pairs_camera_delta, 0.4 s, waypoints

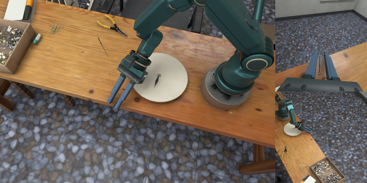R -74 35 597, -50 82 29, -78 -57 26, 20. Camera 1293, 4 -46 -89

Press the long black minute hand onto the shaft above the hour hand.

position x=-1 y=+7 z=+9 rotation rx=+0.0 ry=-0.2 rz=-0.4 grip=-8
